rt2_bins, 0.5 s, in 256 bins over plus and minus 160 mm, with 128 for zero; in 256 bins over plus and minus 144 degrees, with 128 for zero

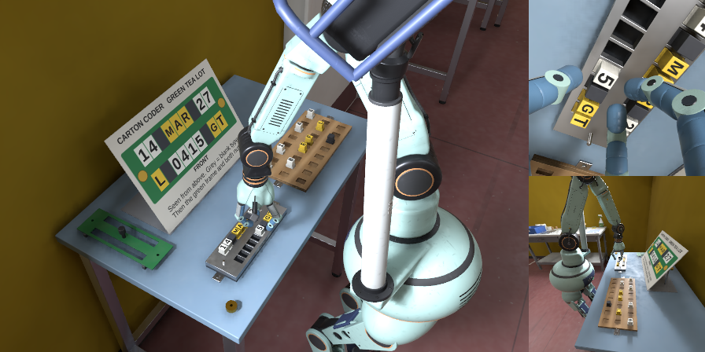R 248 216 62, 1 0 -100, 98 20 1, 31, tips 0 -40 146, 14 8 147, -13 8 147. Base. Camera -329 809 1049, 48 -52 -71, -74 -68 0

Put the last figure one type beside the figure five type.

0 169 62 140 128 128 128 199 128 128 128 128 128 128 128 128 128 128 128 128
